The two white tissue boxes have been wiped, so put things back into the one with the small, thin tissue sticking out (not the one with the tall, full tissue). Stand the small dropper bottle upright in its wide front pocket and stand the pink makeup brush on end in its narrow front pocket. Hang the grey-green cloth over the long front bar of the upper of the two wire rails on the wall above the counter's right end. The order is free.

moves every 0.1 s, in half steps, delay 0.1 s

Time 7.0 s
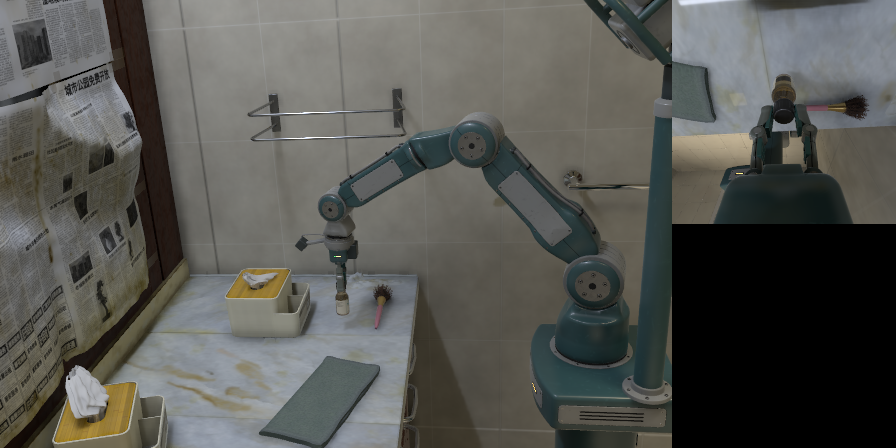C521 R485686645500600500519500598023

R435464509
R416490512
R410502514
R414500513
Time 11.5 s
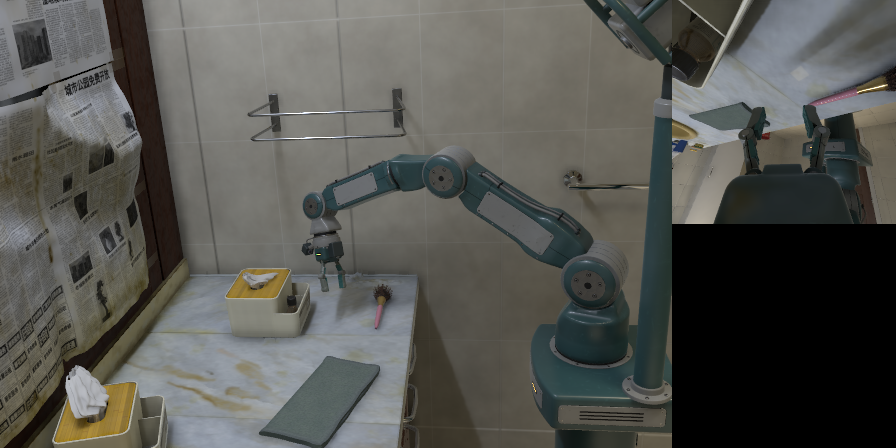C521 R483696656509591459582516555042

R540508511485530491497
R540506511485530491500
R541506510484530489500
R540506508484532489500
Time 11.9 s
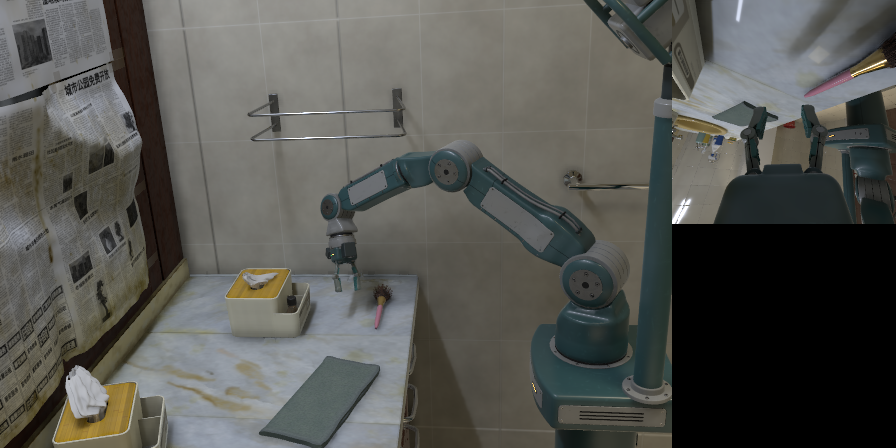C521 R490698658505586449592515535039

R540508511485532491500
R540508511486530490500
R540506511485530488500
R539506509485532491500
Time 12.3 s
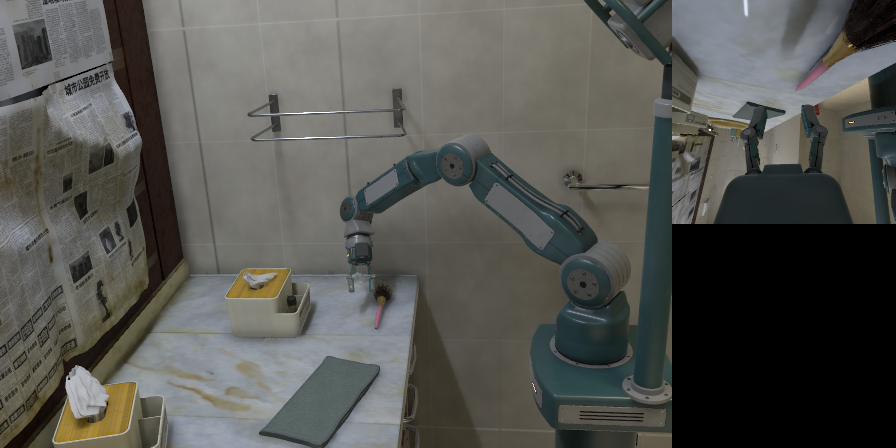C521 R500700660498578438599509507039

R539506509485532491500
R539506509486528490500
R533506508488524491500
R522504505492516495500
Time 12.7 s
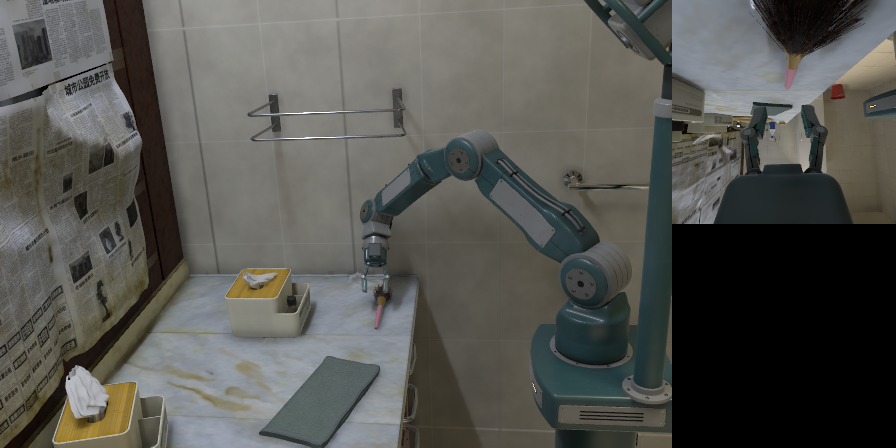C521 R507702663489572431599501485039

R510500501496508498500
hold
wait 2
R501496497
R500496496
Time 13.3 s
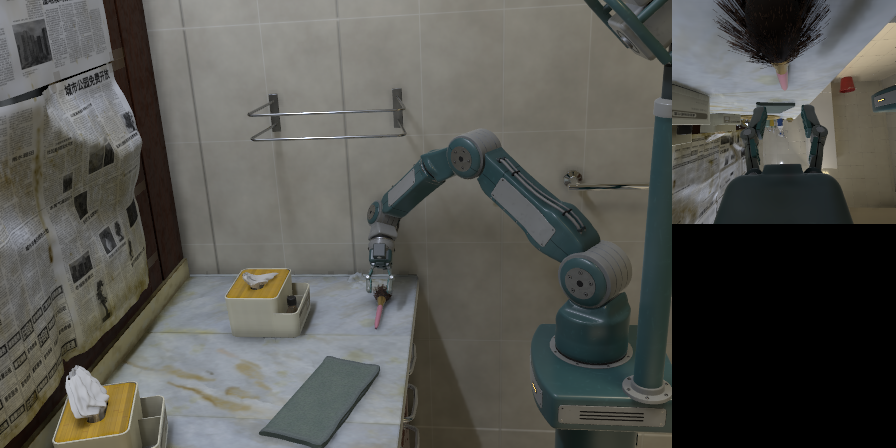C521 R509703663487571430598500481039

hold
hold
hold
R502514499500498500497
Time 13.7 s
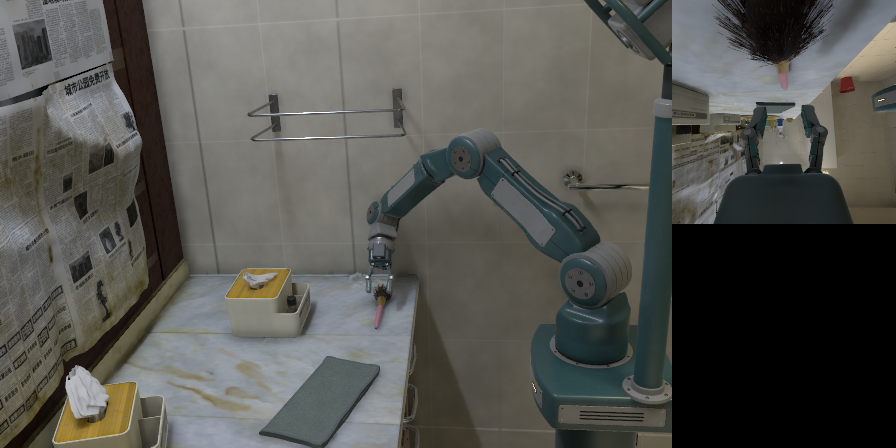C521 R508703663487571430598500481039

R502532499500498500493
R502542496
R501542497
R502530499
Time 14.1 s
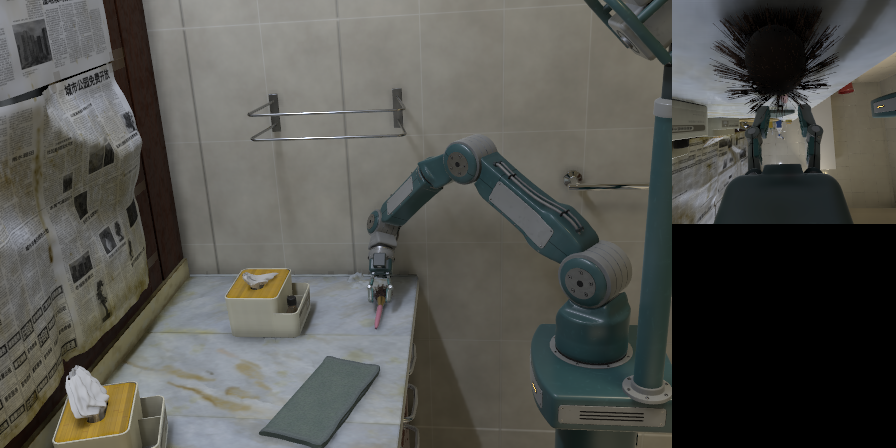C521 R508710662488570430598500482032

R502514499
R502506499
hold
hold
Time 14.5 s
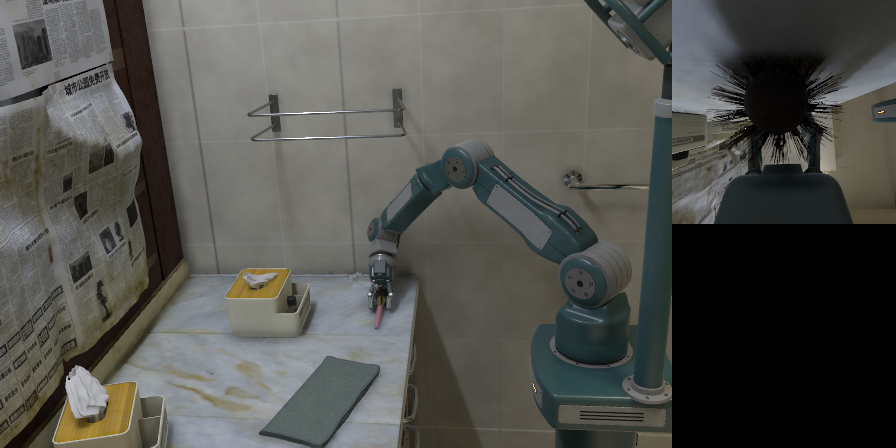C521 R508714662488570430598500482032

R502494499501500502468
hold
hold
hold
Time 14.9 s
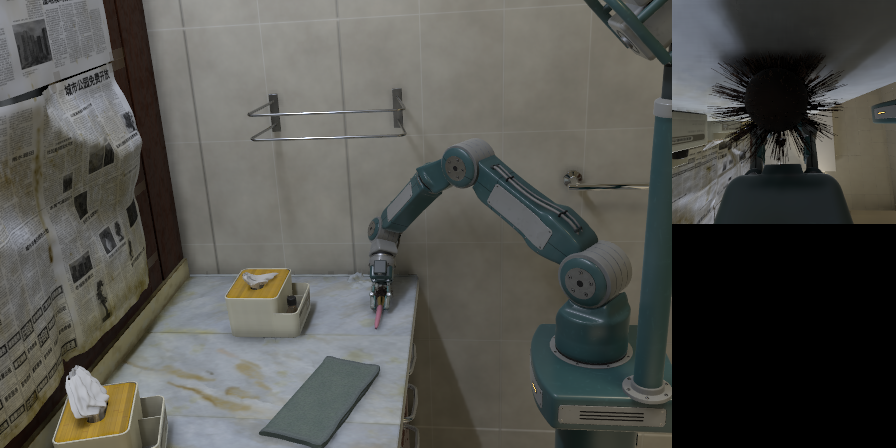C521 R508714662487571430598500482015

hold
hold
R502494499
R501478497
R501456497503498501500
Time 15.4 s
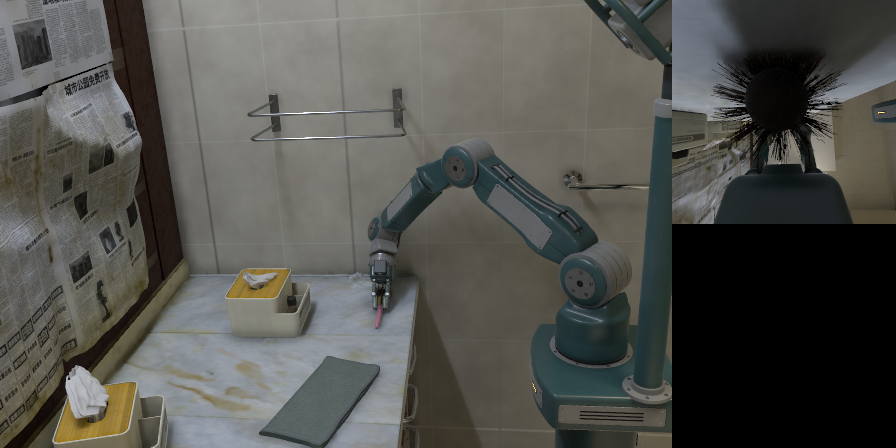C521 R508713662487571430598500482013

R495436496508492505500
R490430492512484509500
R486442490519480512500
R484456489521478515500
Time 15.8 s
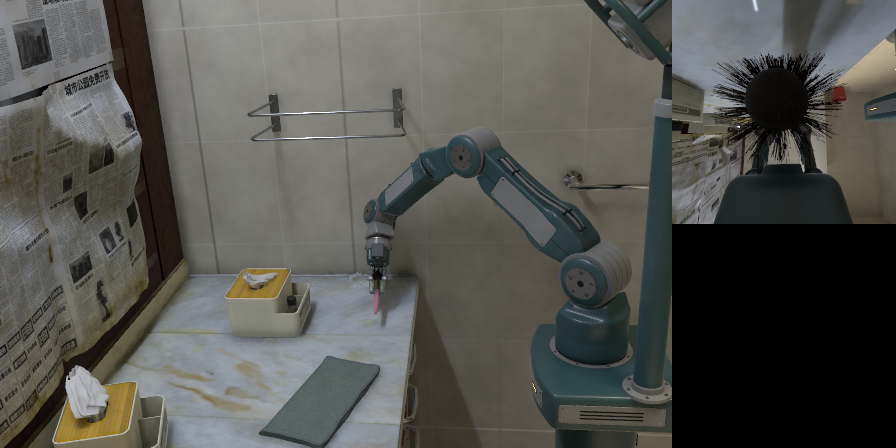C521 R506699661490576436599507493013

R482466490522476517500
R482468490524476516500
R481468493524478516500
R480470494524476516500
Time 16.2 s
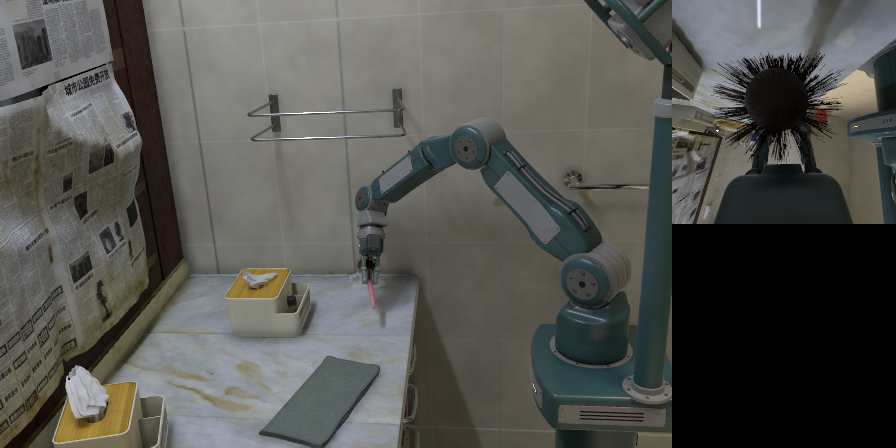C521 R503694660490584447598518510013

R478472495522476517500
R478472495522478517500
R476472496524478516500
R475474497524476516500
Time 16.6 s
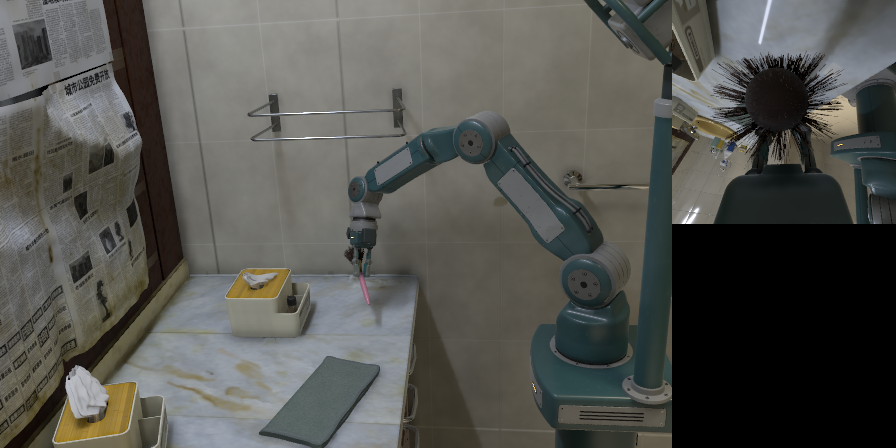C521 R497688659488591460592526531013

R474474500522476517500
R472476501522478517500
R472478501524478516500
R471478502524478516500
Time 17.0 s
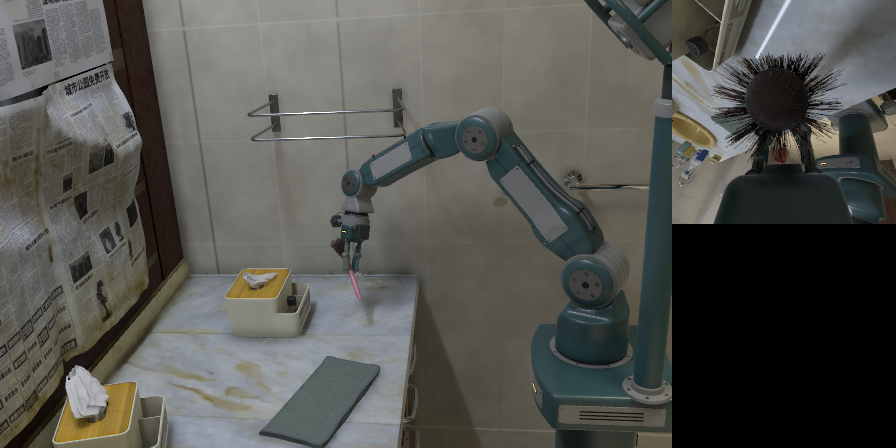C521 R491683659483595473581529551013

R469478503522476517500
R468480506522476517500
R468482506522478517500
R466482507524478516500
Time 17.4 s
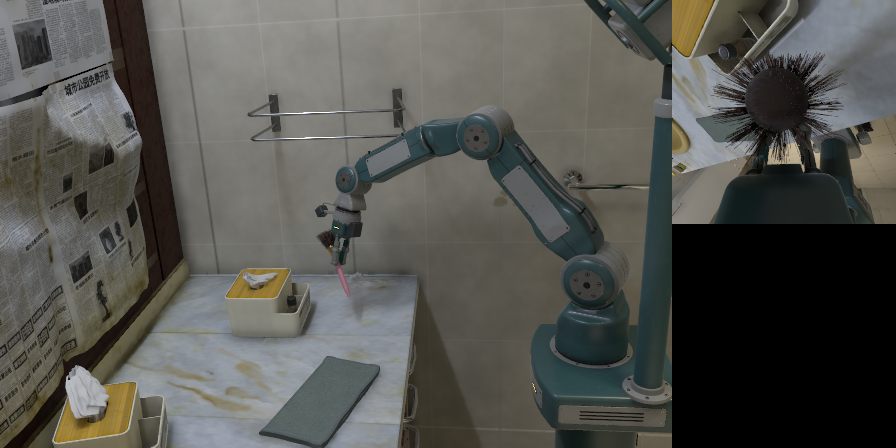C521 R484680660474596486566528570013

R465482508524476516500
R463484509522476517500
R463486509522478517500
R461486510522478517500
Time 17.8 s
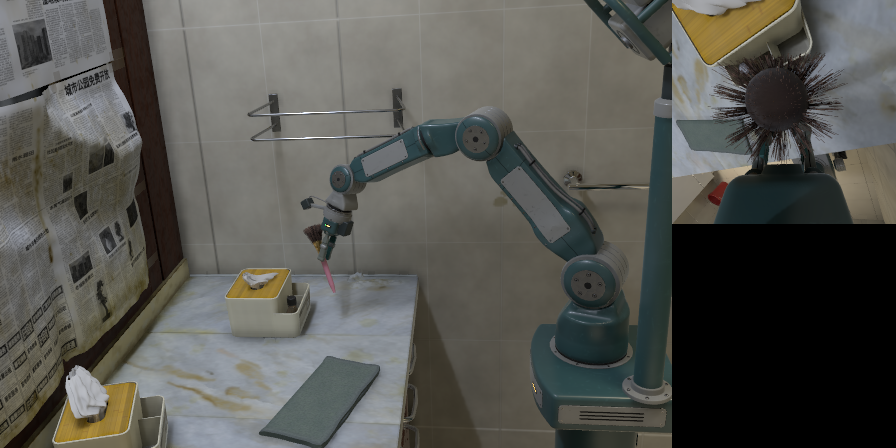C521 R475677662464593497549522584013

R461488513524478516500
R459488514524478516500
R459488514522476517500
R459488514522476517500
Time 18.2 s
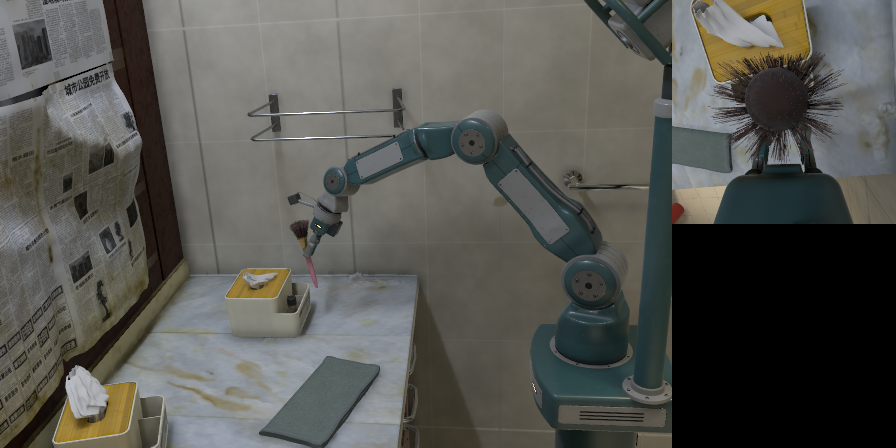C521 R466675665453588506532511594013

R463490513521480515500
R472492508516486511500
R486494504509492506500
hold
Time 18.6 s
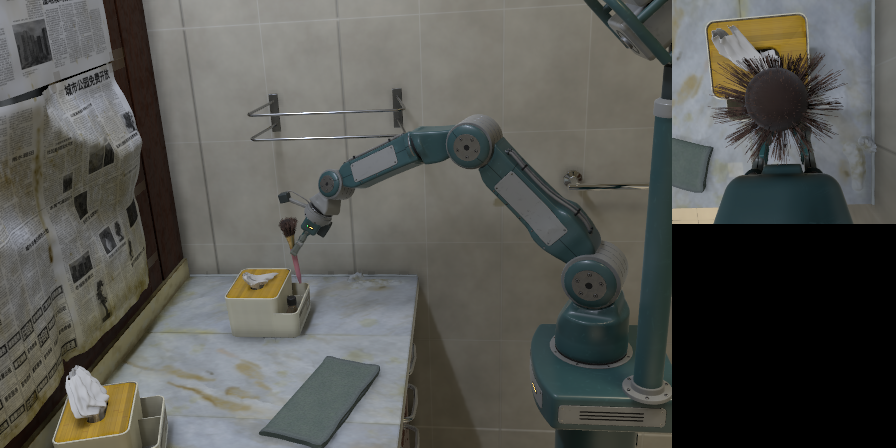C521 R458674667444582510517500598013

R503496501
hold
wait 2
R501514497
R499530494499500498500
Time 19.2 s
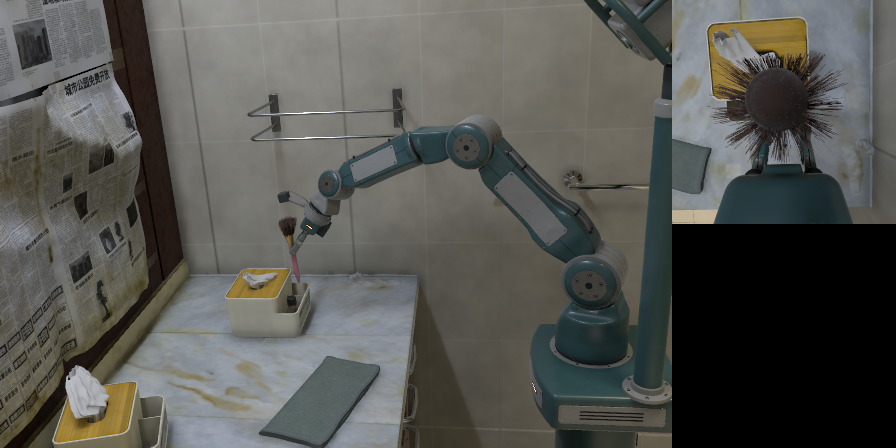C521 R458674668444582510517500598013

R497542492499500494500
R497544492499500494500
R497546492499502494500
R499544491499502494500
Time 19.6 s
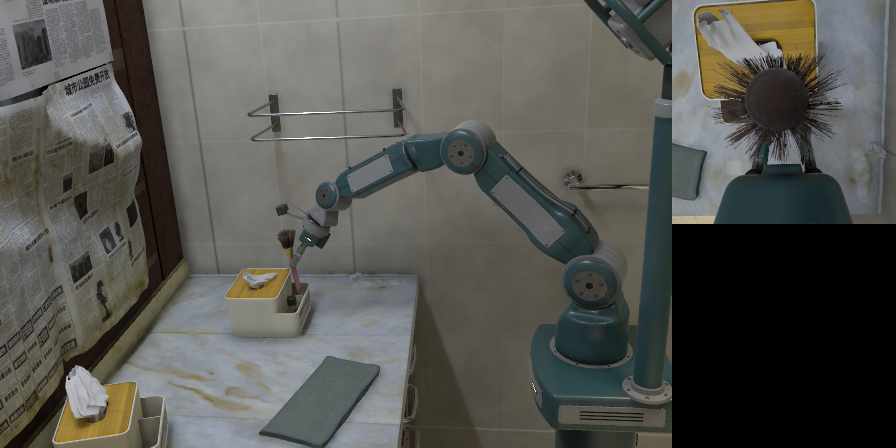C521 R457682666446584509517500598013

R499536491499500494500
R499526494499500494500
R500518496499500494500
R501516494497500492500
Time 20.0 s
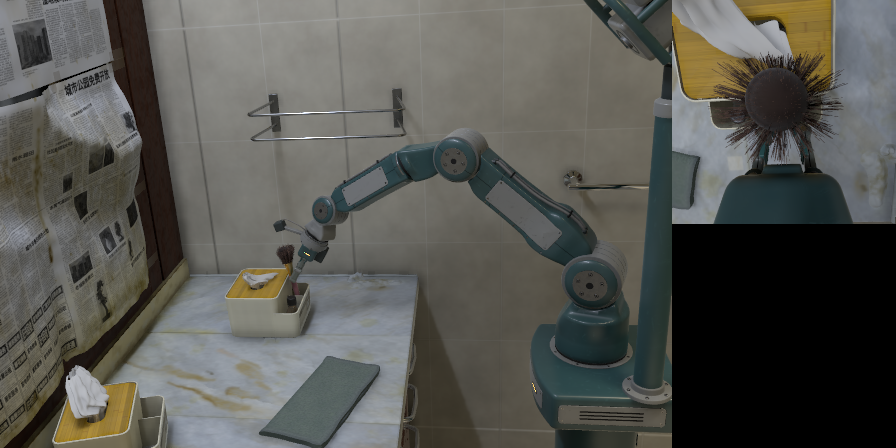C521 R457691665451587509518500598013

R500512493497500492500
R500510496499500494500
R501506497
hold
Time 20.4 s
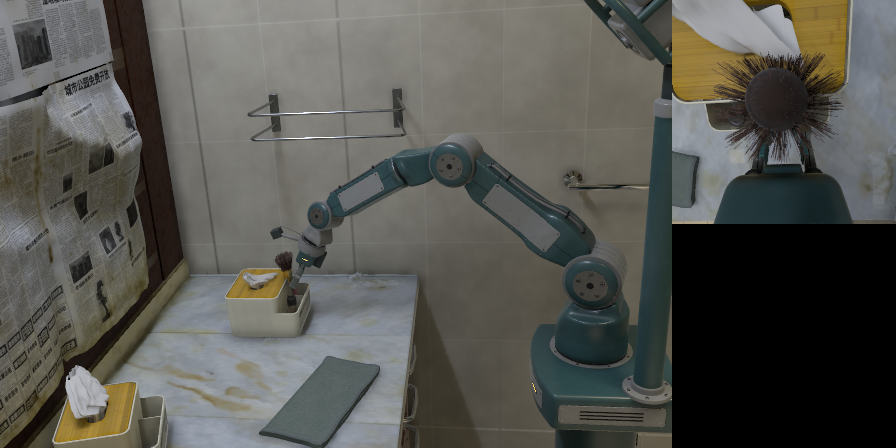C521 R456695663456589507518501598013

hold
R502498499500500500522
hold
hold
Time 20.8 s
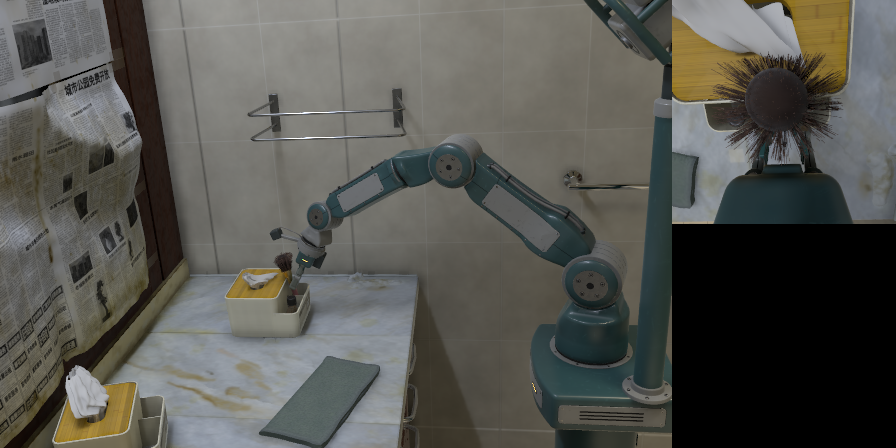C521 R456695663456589508518501598015

hold
hold
hold
R511492498
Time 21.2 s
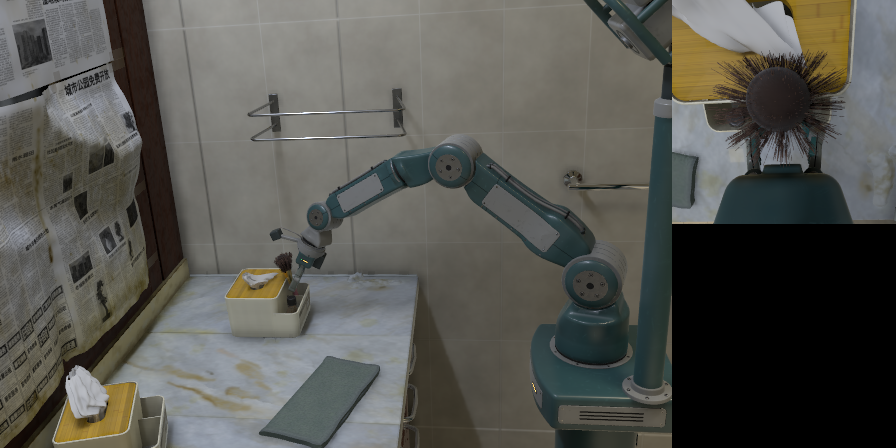C521 R456695663456589508518501598035

R529486494
R551480487499500498500
R569476474498502497500
R566480450497504492503
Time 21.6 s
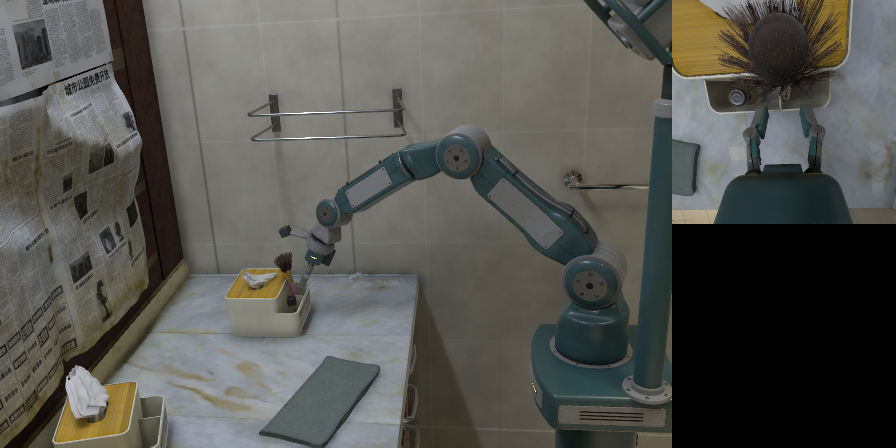C521 R466692660457590507519501598035

R544494423497508488500
R525506404494510483500
R519510399493512481500
R518510397494512483504
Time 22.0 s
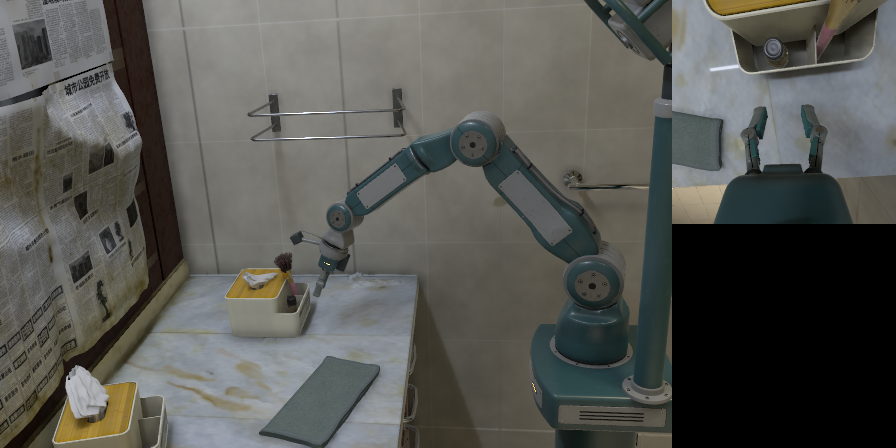C521 R473692644466594507525502597038

R519510399494510483500
R518510400494510483500
R518510400493510481500
R519508401493512481504
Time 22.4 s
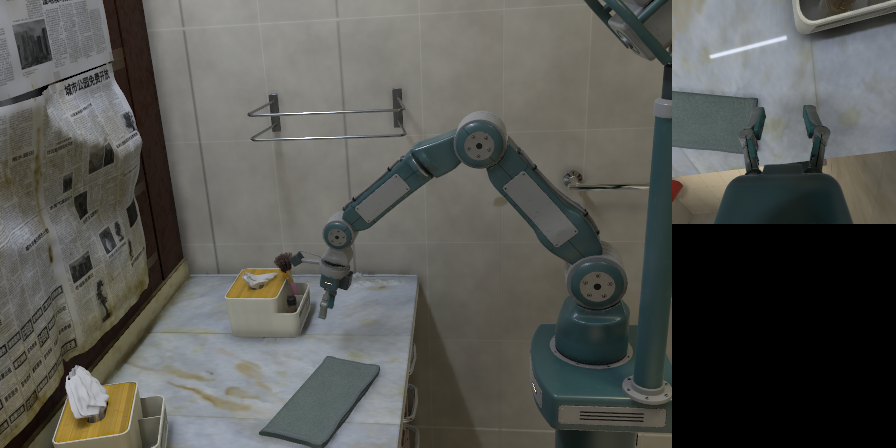C521 R477695619481598505534502594042

R519508401494512483500
R520508403494510483500
R518508404494510483500
R515506418493510485503
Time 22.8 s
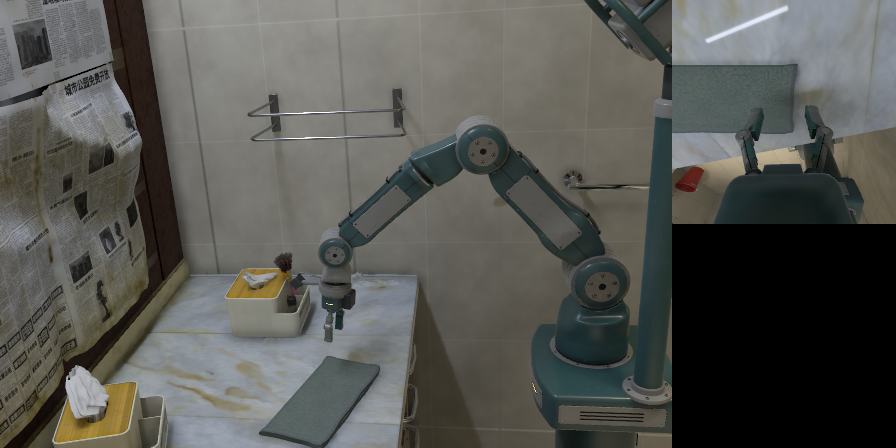C521 R480697600493600503541500591046

R513504440495506489500
R508502467497504495500
R504498488
hold
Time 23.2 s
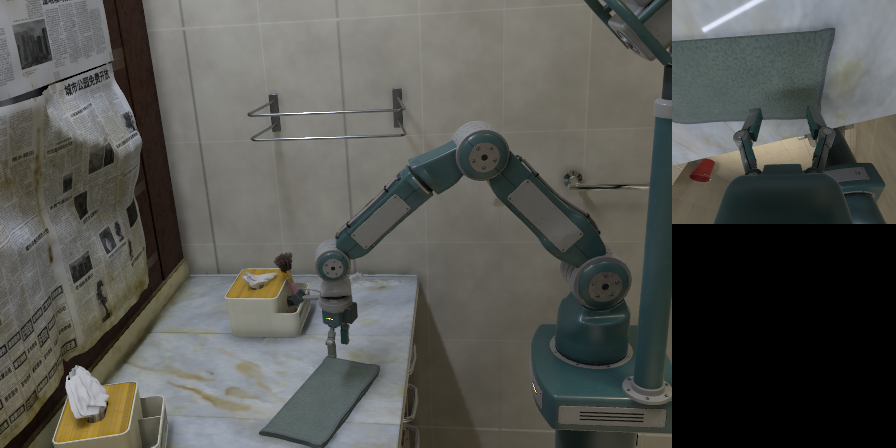C521 R482699589500600501546500589049

R501496502
hold
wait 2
R503496505
hold
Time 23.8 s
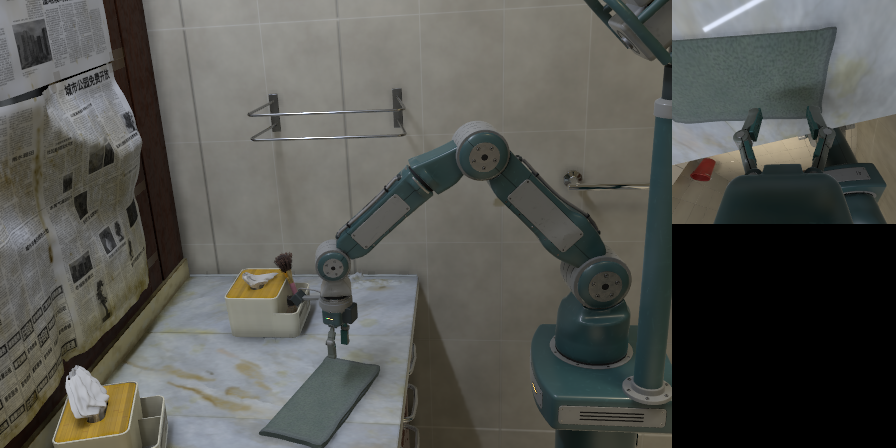C521 R482698589500600500546500589049

hold
R501498502
hold
R503500501
R503514501
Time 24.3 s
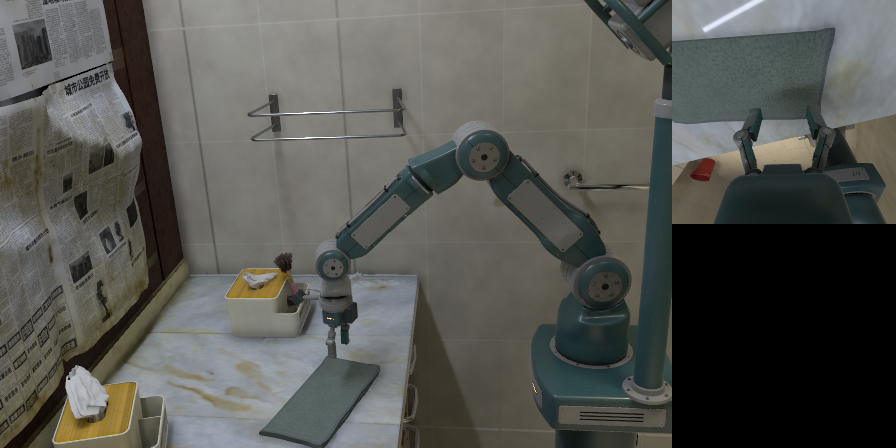C521 R482699589500600500546500589049

R504534500
R506548501
R507554500499498498500
R506548501
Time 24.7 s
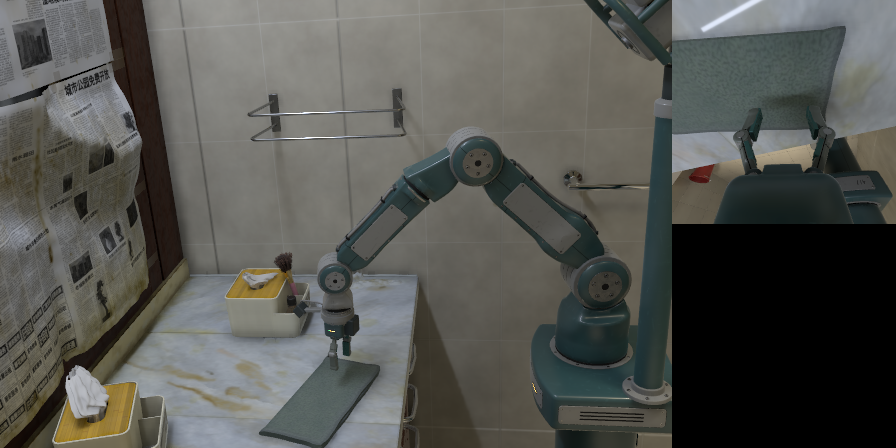C521 R483709589500600500545500589049

R504538500
R503526501
R503518501
hold
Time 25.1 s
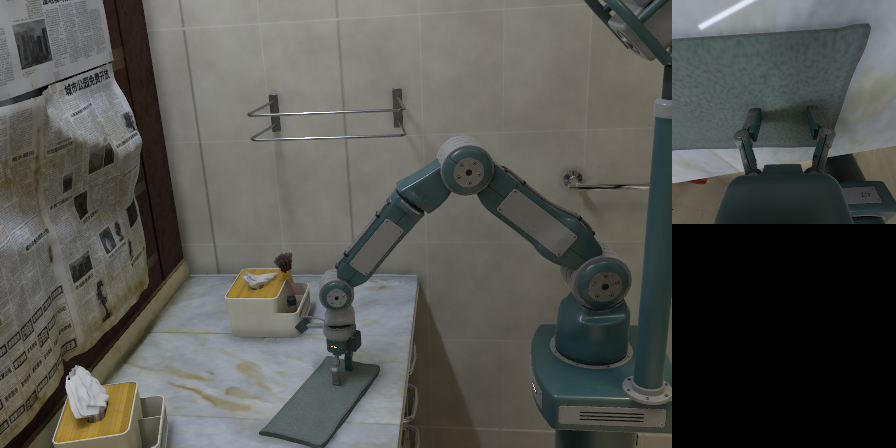C521 R483715589500600500545500589049

hold
R501502502500500500497
R501502502500500500496
R503502501500500500509
hold
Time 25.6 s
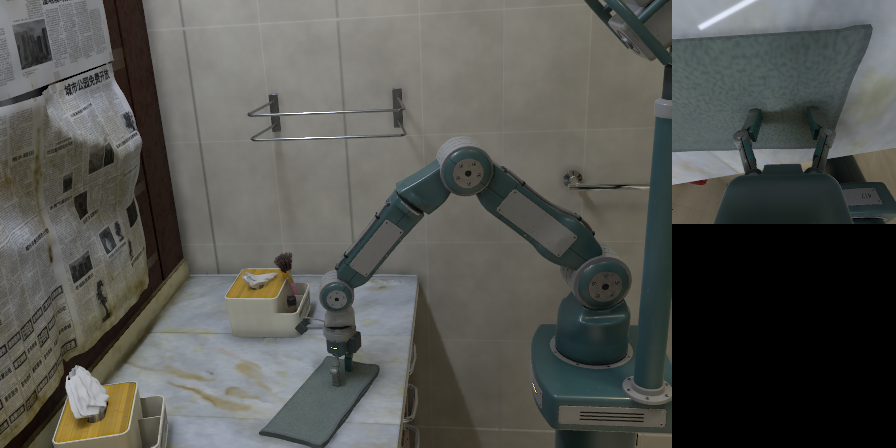C521 R483716589500600500545500589050

hold
R503502501500500500490
hold
R503504501500500500505
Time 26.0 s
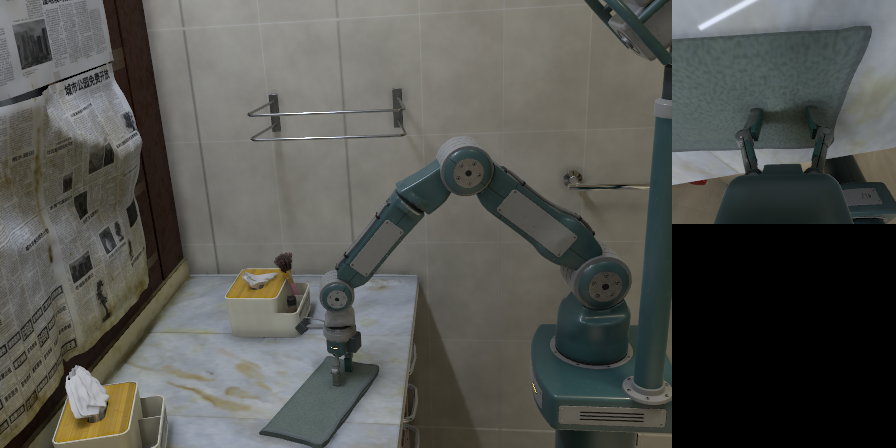C521 R483715589500600500545500589043

R504506502500500500508
hold
hold
R503500501500500500490
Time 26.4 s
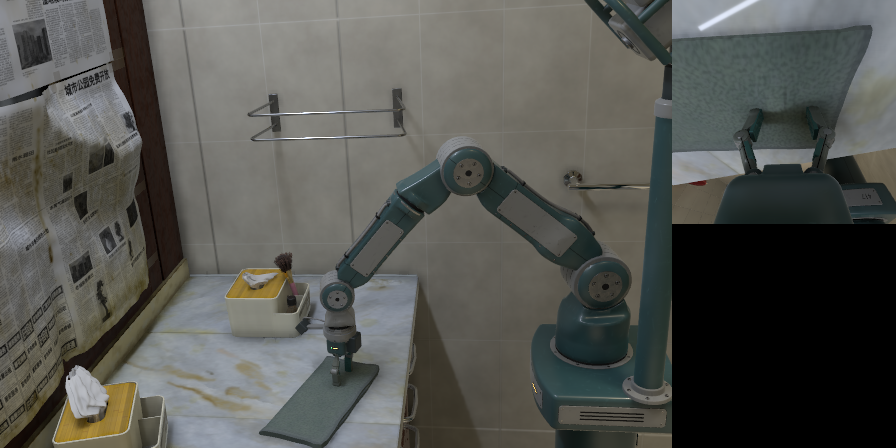C521 R483716589500600500545500589049

R503500501500500500490
R503500501500500500490
R504500502500500500490
R504500502499500498490
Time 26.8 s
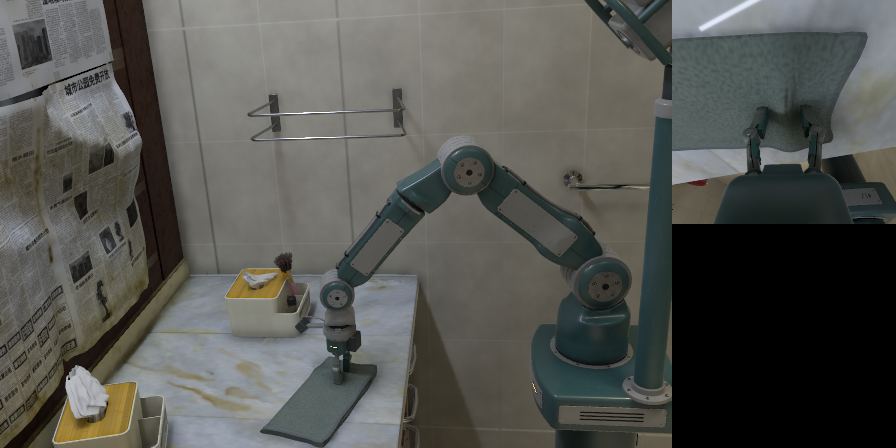C521 R483715589500600500545500589031

R503502501499500498490
R503502501
R503502501500500500497
hold
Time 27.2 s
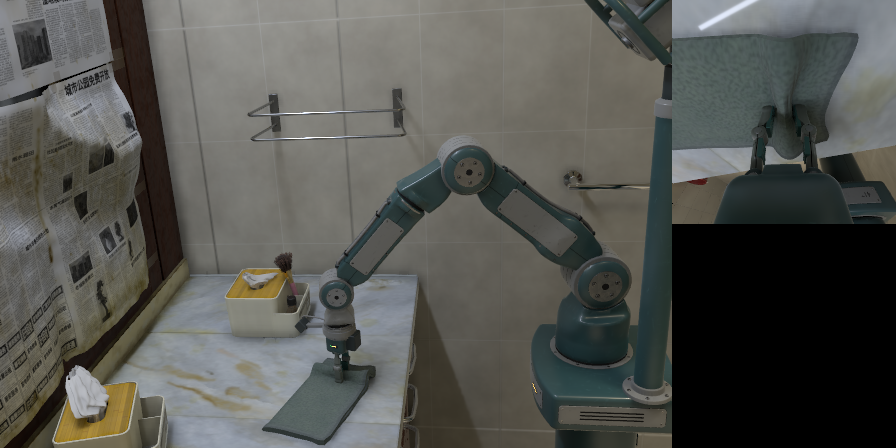C521 R483715589500600500545500589020

hold
R504502502500500500491
hold
R504502500500500500497
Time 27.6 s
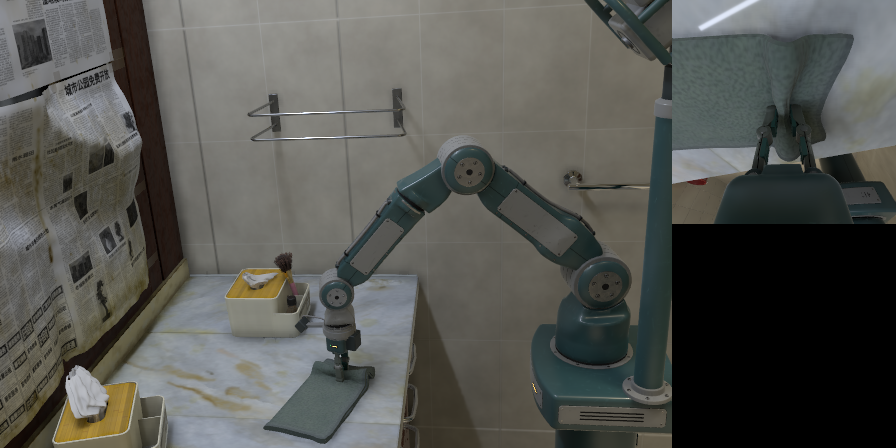C521 R483715589500600500545500590011

hold
R503502501500500500495
R504502502500500500495
hold
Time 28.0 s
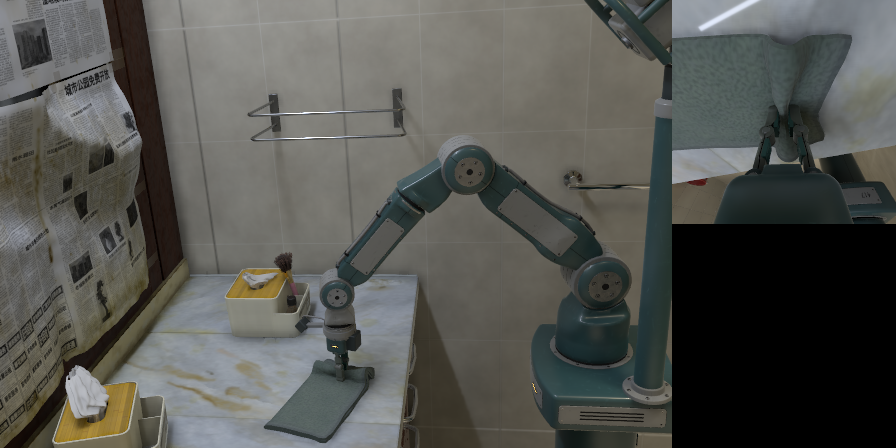C521 R483715589500600500545500590008

hold
R503490501
R502470499
R500440496
R497408492
